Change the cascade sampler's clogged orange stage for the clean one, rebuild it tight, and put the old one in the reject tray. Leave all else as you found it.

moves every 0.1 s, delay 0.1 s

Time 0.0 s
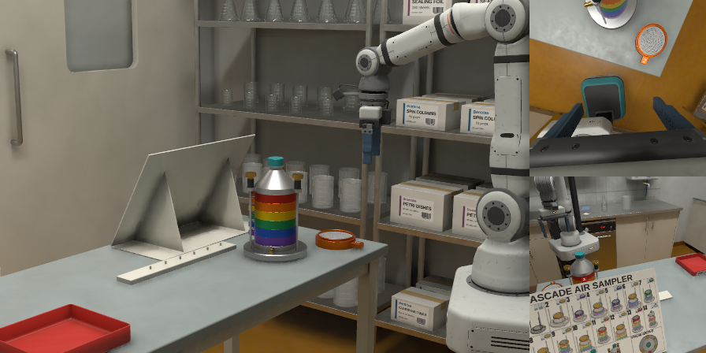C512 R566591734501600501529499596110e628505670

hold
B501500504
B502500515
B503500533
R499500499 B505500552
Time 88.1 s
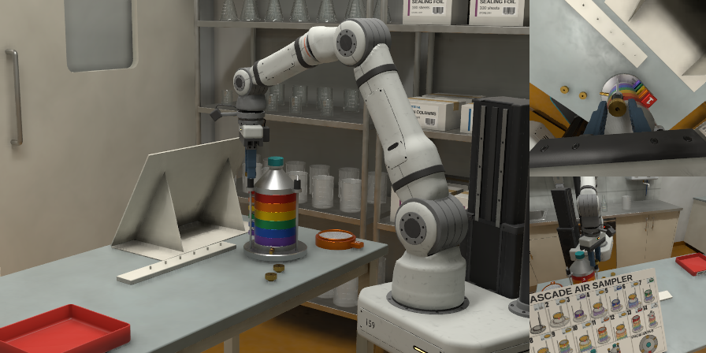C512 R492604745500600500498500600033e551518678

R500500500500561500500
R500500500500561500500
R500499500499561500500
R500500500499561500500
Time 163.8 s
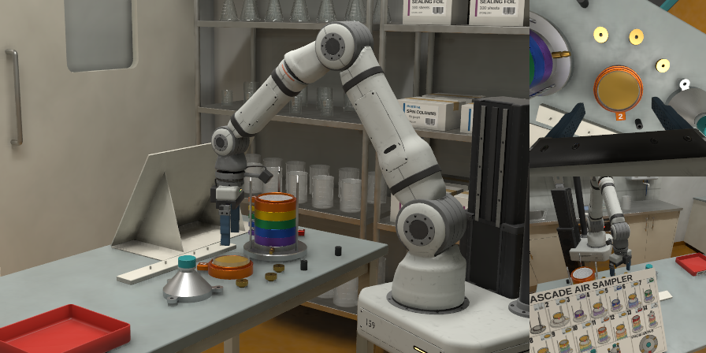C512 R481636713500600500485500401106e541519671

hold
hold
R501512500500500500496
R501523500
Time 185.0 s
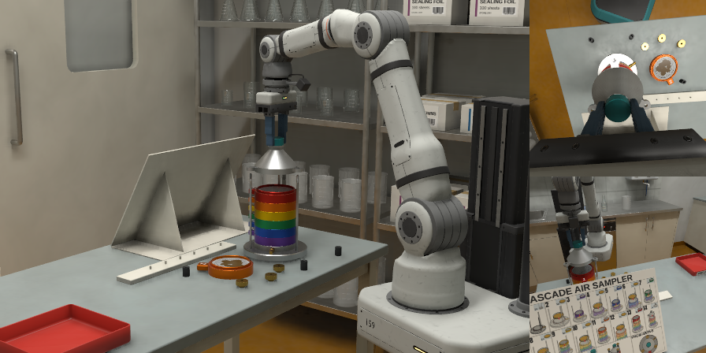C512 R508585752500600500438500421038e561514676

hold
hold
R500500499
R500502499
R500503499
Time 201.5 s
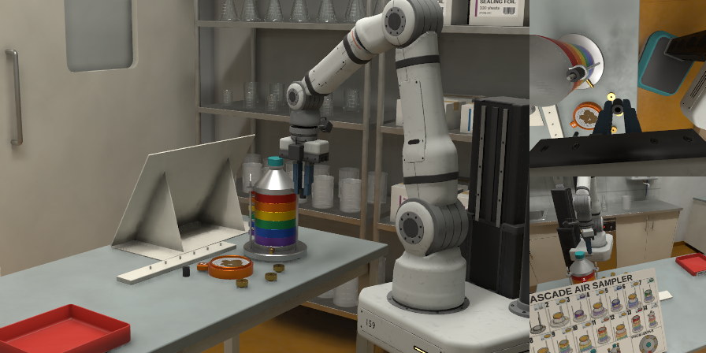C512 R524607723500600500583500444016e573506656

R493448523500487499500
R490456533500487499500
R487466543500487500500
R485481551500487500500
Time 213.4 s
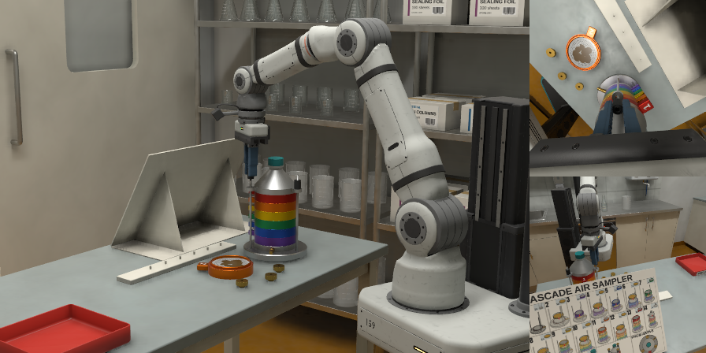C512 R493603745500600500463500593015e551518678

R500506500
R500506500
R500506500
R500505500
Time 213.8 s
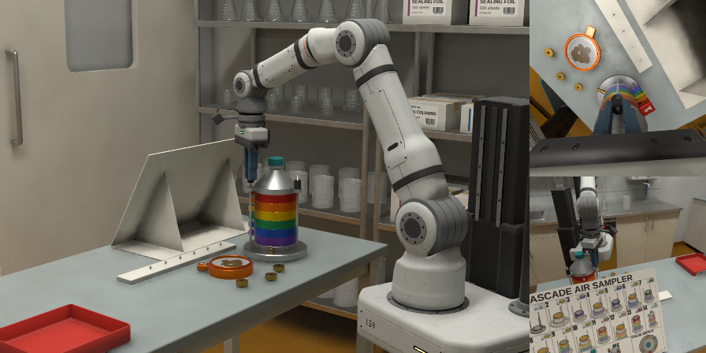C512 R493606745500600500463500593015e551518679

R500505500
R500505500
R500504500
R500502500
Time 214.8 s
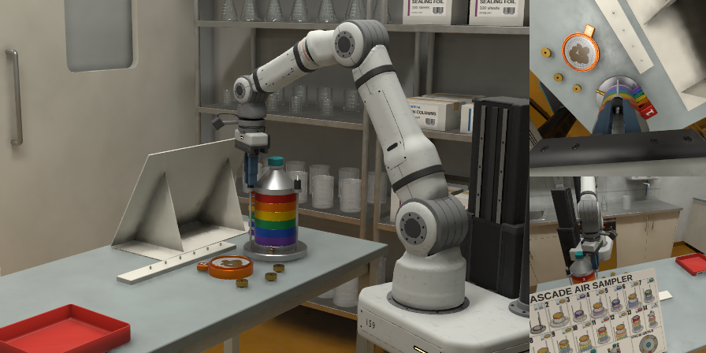C512 R493609745500600500463500593016e551518679

hold
hold
R500494500
R500484500
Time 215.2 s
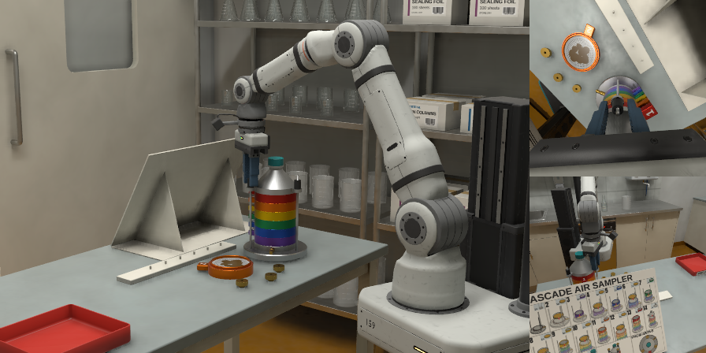C512 R493609745500600500463500593030e550518679

R500474498
R500467495500499500500
R501475485500497500510
R502495471500495500500
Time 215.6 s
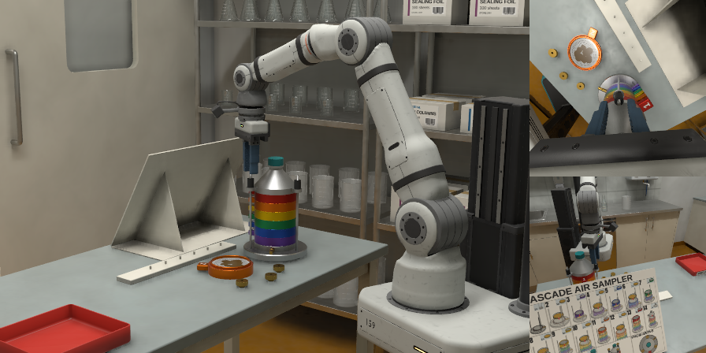C512 R493599744500600500462500593030e552517677

R505516462500492500500
R509531459500490500500
R514540463500489500500
R518545469500489500500
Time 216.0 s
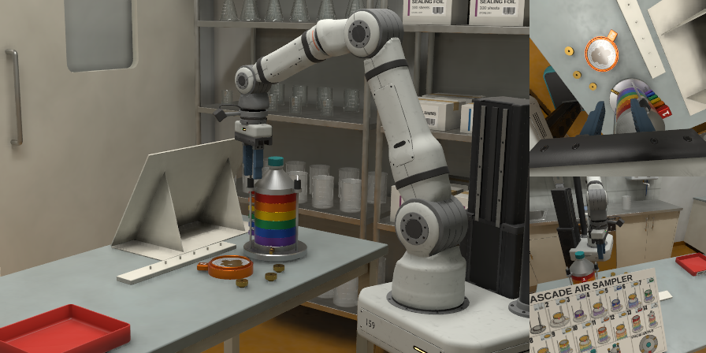C512 R495604730500600500452500588040e557512668

R520549476500490500500
R521551481500490500500
R521550484500491500500
R521548487500491500500
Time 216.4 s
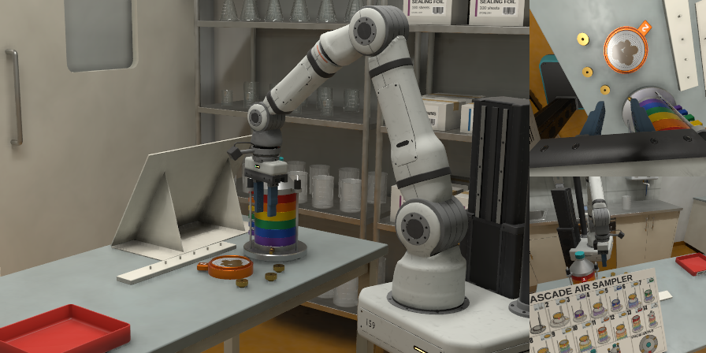C512 R503624719500600500439500579040e558511666

R517540490500493500500
R510530494
R504518498500499500500
hold
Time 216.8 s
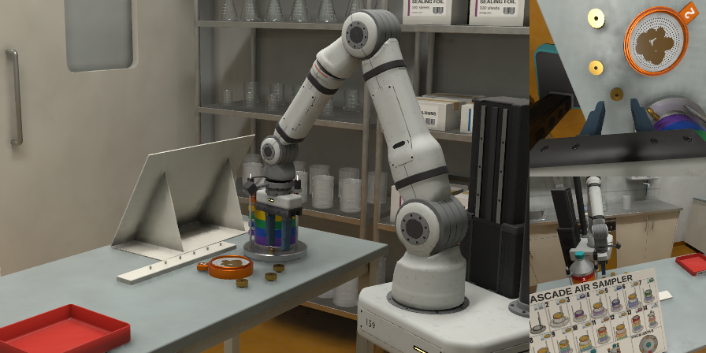C512 R510641714500600500432500573040e555514670

R501501500
hold
R500500500
R499506500500500500496
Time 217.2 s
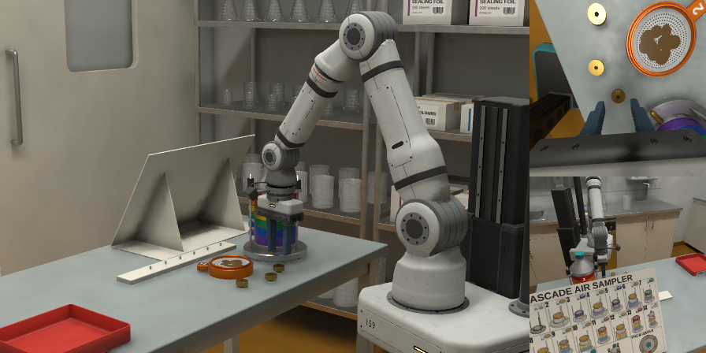C512 R510643714500600500431500573040e554514671

R500518500
R500525500
R500526501
R500519500
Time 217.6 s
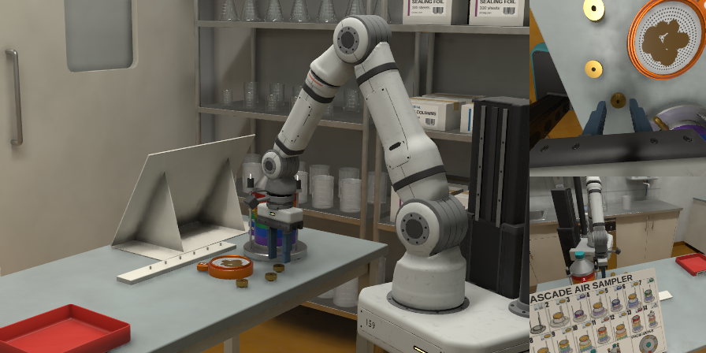C512 R510650714500600500431500573036e550517675

R500509500
hold
hold
R500500500500500500480
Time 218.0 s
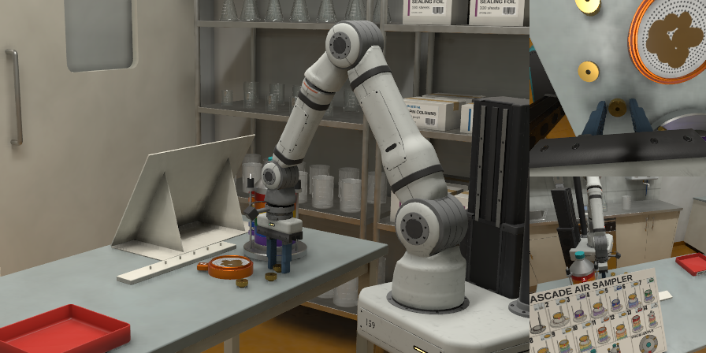C512 R510655714500600500431500573036e547519677

hold
hold
hold
hold
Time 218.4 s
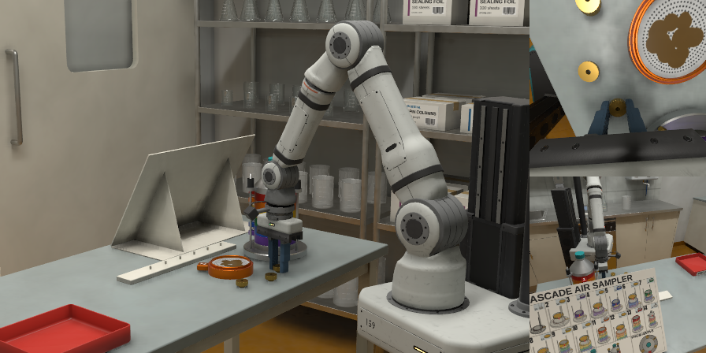C512 R510655714500600500431500573025e547519677

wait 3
R500488500
R501476500500499500500
R504462500500495500500
R507454500500489500500
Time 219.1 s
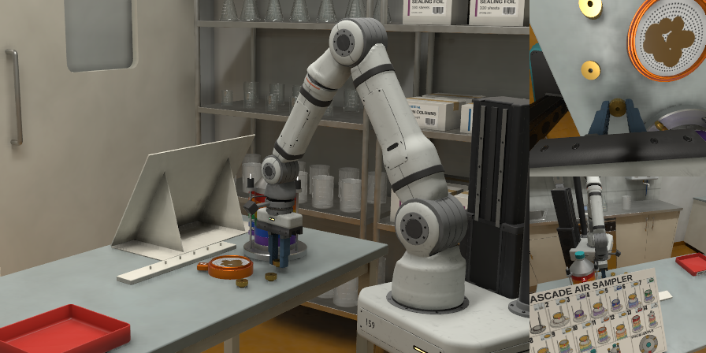C512 R510650714500600500431500572024e550517675

R512446503500479500500
R517442507500471500500
R518441514500466500500
R516443522500464500500
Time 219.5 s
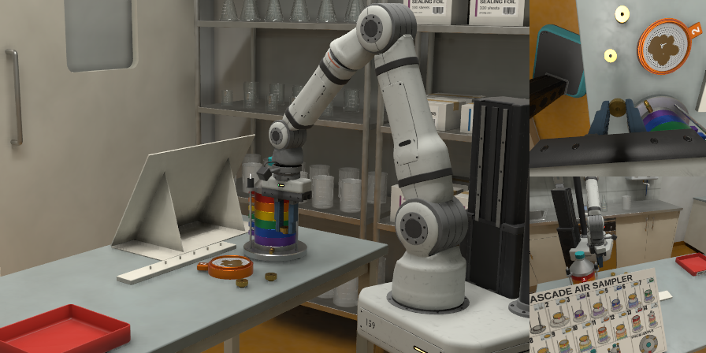C512 R515628715499600500414499550024e564509663

R512447531500464499500
R509452538500464499500
R506459542500467500500
R504469541501471500500
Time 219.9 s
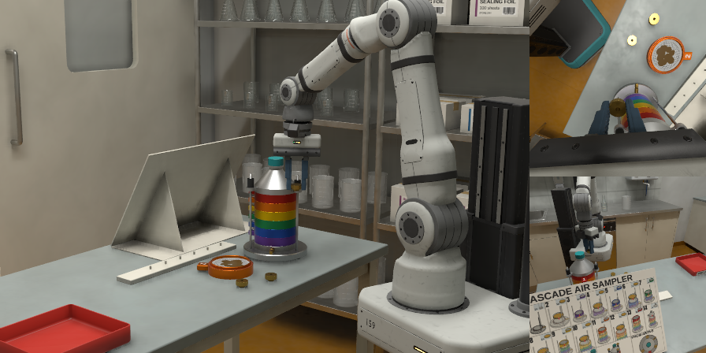C512 R521605727500600500400500500024e571507659

R502489530501480500500
R500506517500489500500
R499510507
hold
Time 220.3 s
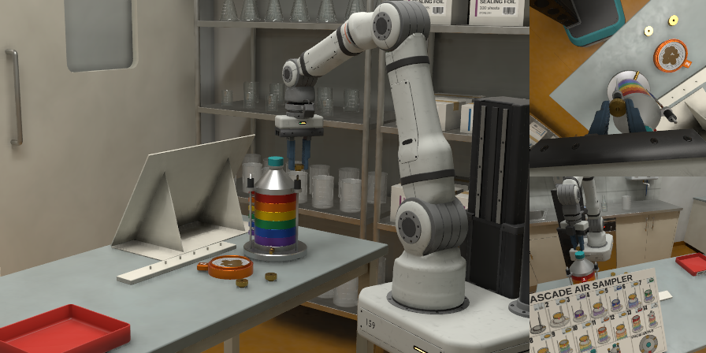C512 R522599740500600500405500470024e568509666

R500500500501500500500
hold
R500500500
R500501500
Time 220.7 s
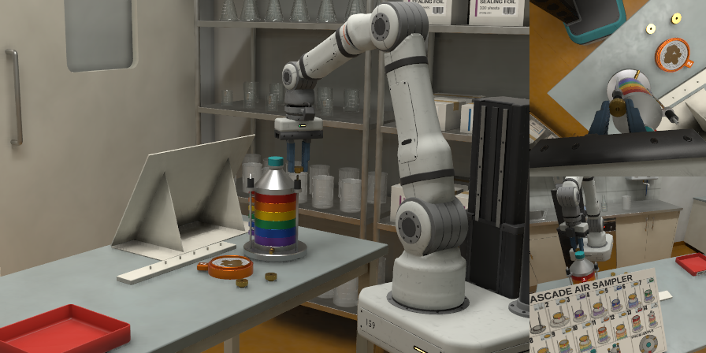C512 R522600741500600500405500469024e568509667

R500502500
R500503500
R500504500
R500505500
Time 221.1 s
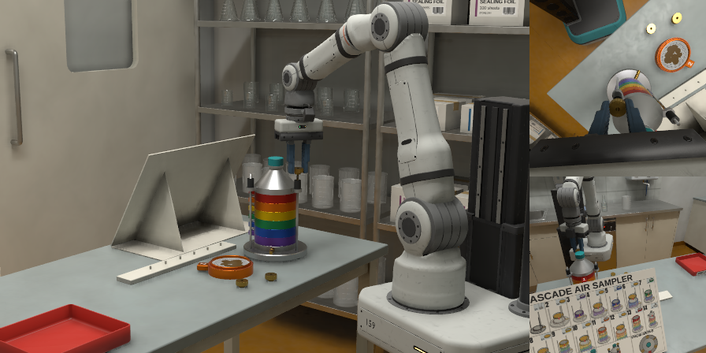C512 R522601741500600500405500469024e568509667

R500505500
R500505500
R500505500
R500503500
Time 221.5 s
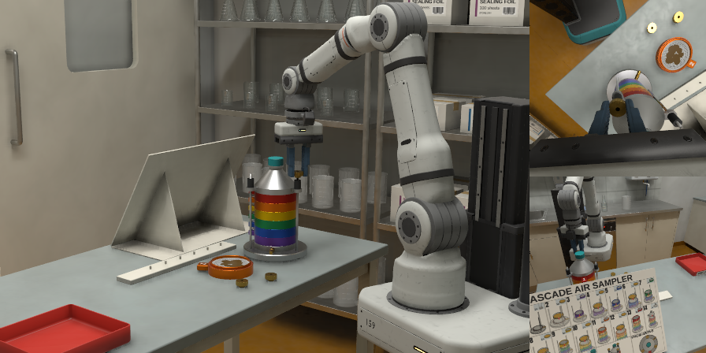C512 R522603741500600500405500469024e568510667

hold
hold
R500502500500525500500
R500502500500549500500
R500502500499560500500
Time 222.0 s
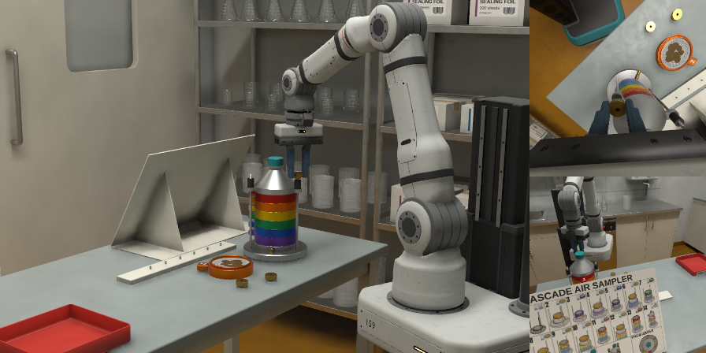C512 R522603741500600500402500482024e568510668

R500502500499561500500
R500502500499562500500
R500502500499561500500
R500502500499561500500
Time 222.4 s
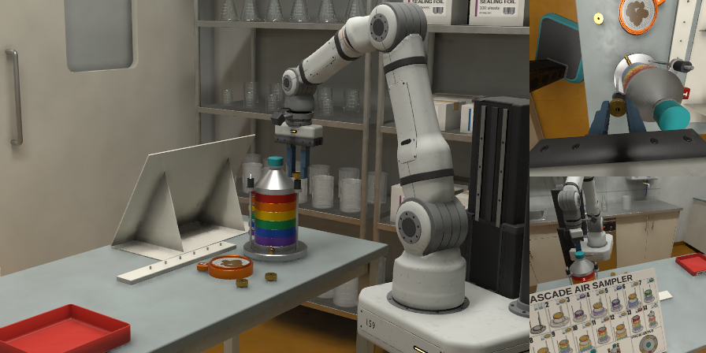C512 R522604741500600500423500564024e568510668

R500502500499561500500
R500502500499562500500
R500502500499562500500
R500502500499561500500
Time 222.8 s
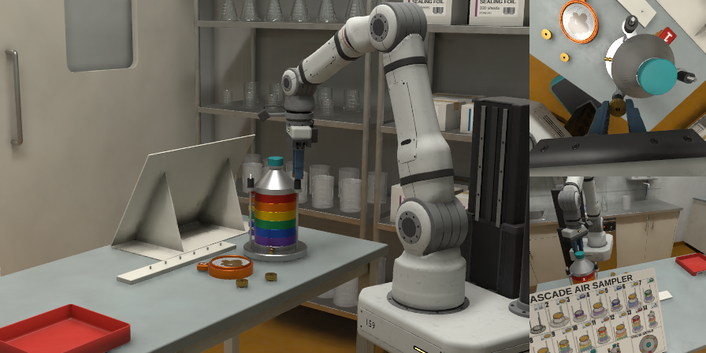C512 R522604741500600501501499600024e568510667

R500502500499561501500
R500502500499562501500
R500502500499562501500
R500502500499561501500
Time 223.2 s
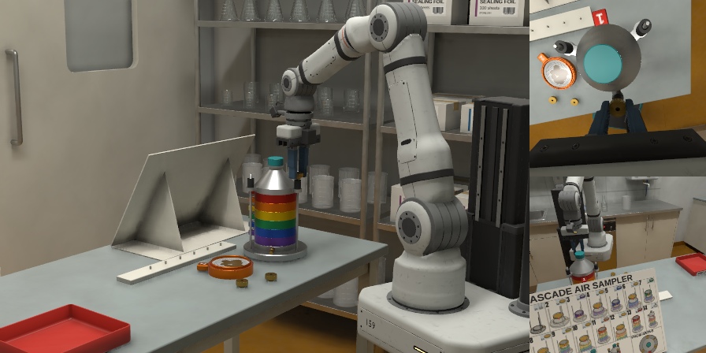C512 R522604741500600501579499562024e568510667

R500502500499561501500
R500502500499562501500
R500502500499562501500
R500502500499561501500
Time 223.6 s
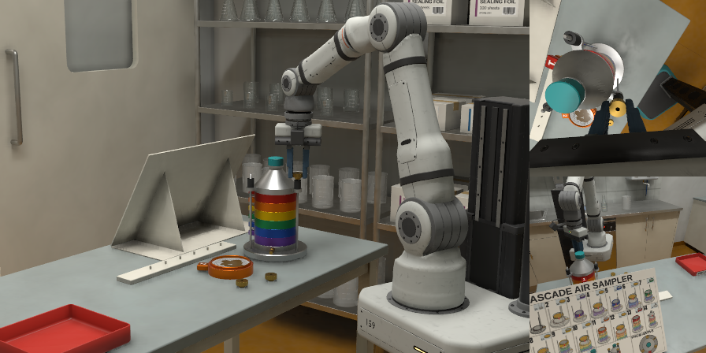C512 R522604741501600501597500477024e567510667

R500502500499561501500
R500502500499562501500
R500502500499562501500
R500502500499561500500
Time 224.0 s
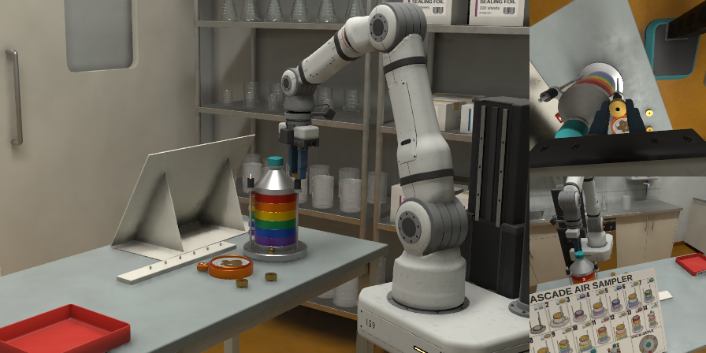C512 R522604741500600501543500410024e567510668

R500502500499561500500
R500502500499561500500
R500502500499558500510
R500502500499537500509
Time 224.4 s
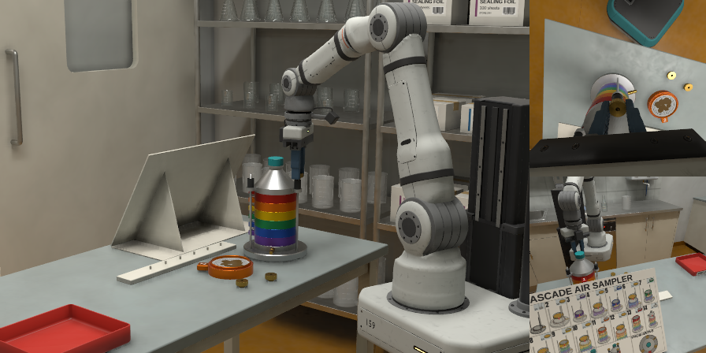C512 R522604741500600500457501409024e567510668

R500502500499514500500
hold
hold
hold
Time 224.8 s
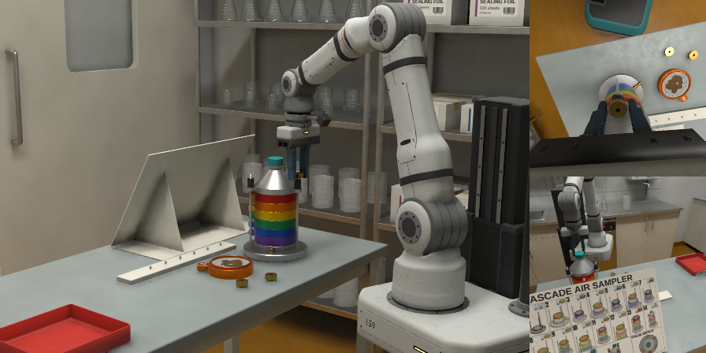C512 R522604741500600500431500428033e567510668

R500500500500476500500
R500500500501451501500
R500499500501440501500
R500499500500439500500
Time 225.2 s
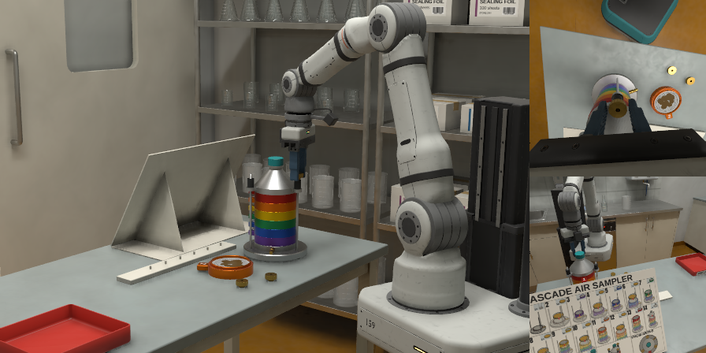C512 R522604741500600500469500405033e567510668

R499500500500439500500
R499500500501439500500
R500500500501440500500
R500500500500440500500
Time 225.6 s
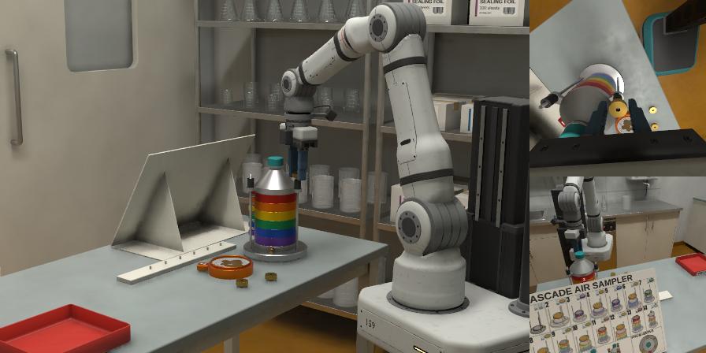C512 R521604741500600500555500417033e567510668

R500500500500439500500
R500500500500439500500
R501500500501439500500
R500500500500439500500
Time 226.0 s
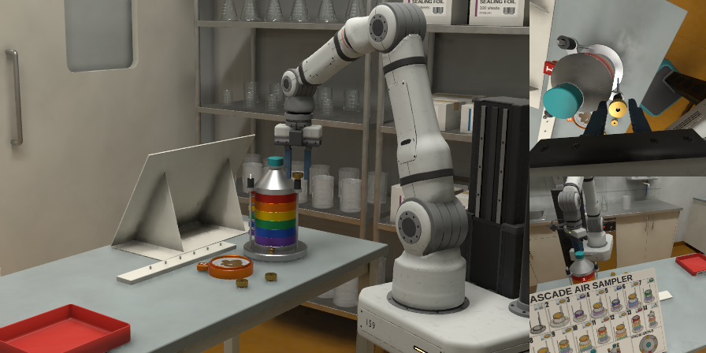C512 R522604741500600500600500490033e567510668

R500500500500440500500
R500500500500440500500
R500500500501439500500
R500500500501439500500
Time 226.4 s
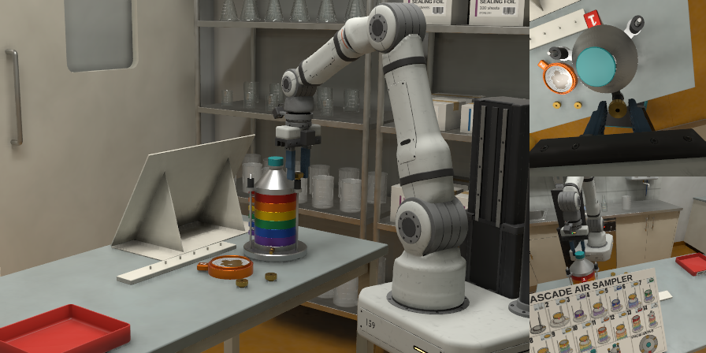C512 R522604741500600500570500571033e567510668

R500500499500439500500
R500500500500440500500
R500499500500440500500
R500499500501439500500
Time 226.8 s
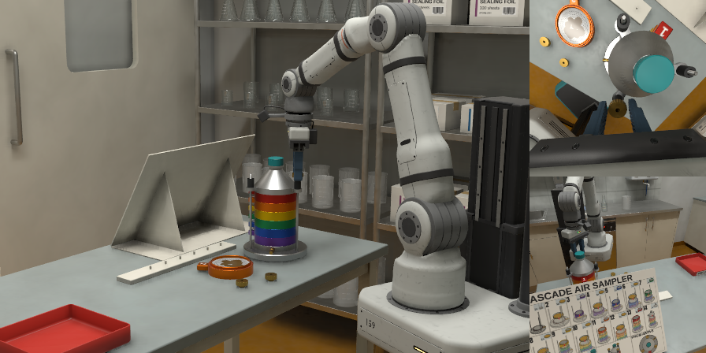C512 R522604741500600500489500599033e567510668

R500500500501439501500
R500500500500439501500
R500500500500440500500
R500500500501440500500
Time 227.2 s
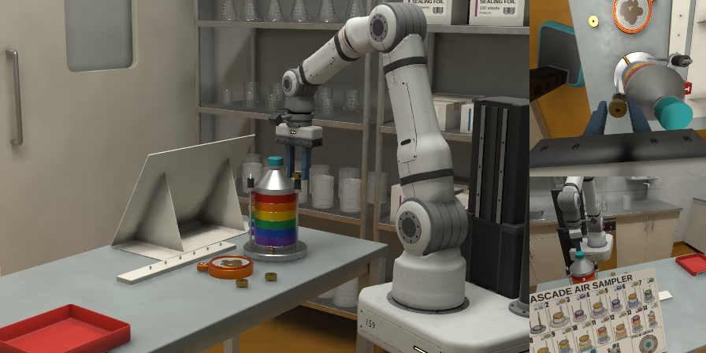C512 R522604741500600500415500553033e567510668

R500500500501439500500
R500500500501443500483
R500500500500464500500
R500500500500487500500
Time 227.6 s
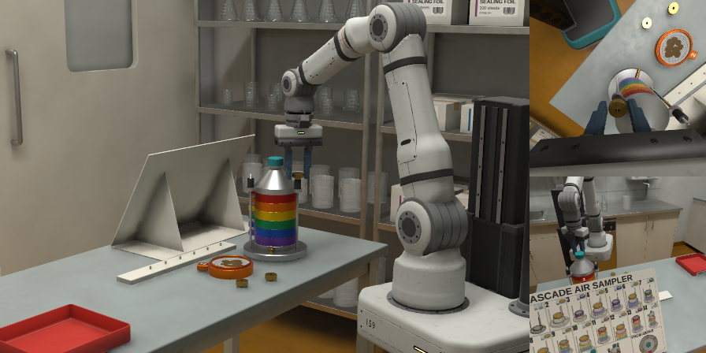C512 R522604741500600500404500473033e567510668

R500499500500498500500
hold
hold
R500500500500525500500
R500500500500550500500
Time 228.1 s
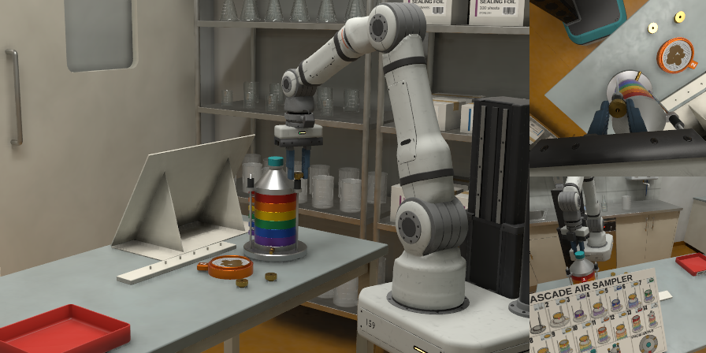C512 R522604741500600500405500469026e567510668

R500500500500560500500
R500500500499560500500
R500500500499560500500
R500500500499561500500
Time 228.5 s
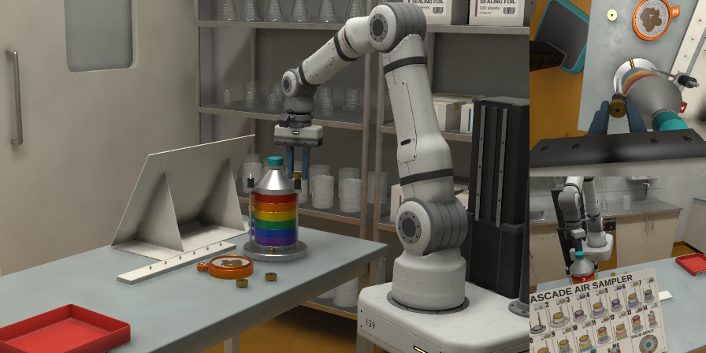C512 R522604741500600500411500546026e567510668

R500500500500561500500
R500500500499561500500
R500500500499561500500
R500500500499561500500
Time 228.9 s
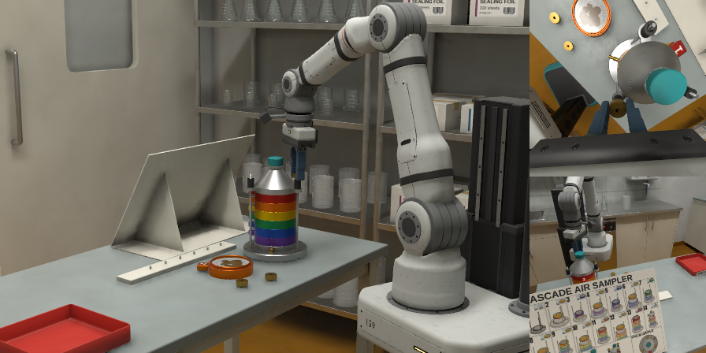C512 R522604741500600500480500598026e567510668

R500500500499560500500
R500500500499560500500
R500500500498561500500
R500500500498561500500
